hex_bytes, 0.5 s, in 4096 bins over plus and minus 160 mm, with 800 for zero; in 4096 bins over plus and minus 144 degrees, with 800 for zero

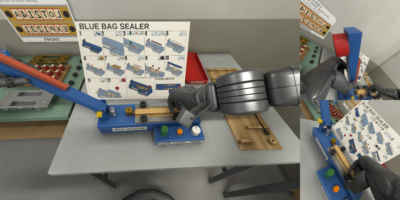R 92 359 235, 0 100 0, -51 0 86, 18, tips 15 24 124, 15 70 126, 6 43 74, -10 40 66, -22 39 60. L -292 204 247, 98 17 4, 4 0 -100, 16, tips 15 -24 124, 15 -66 126, 6 -45 62, -10 -43 55, -22 -41 51. Base. Head -4 40. Camera 447, 1 77 64, 100 -1 0

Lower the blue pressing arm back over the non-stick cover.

7F98067FF7FF8006ECD118008008008008008008008008008008008008008008007FF7FC801800800800FD0800800800800800800800800800800800800800800800800800800800800
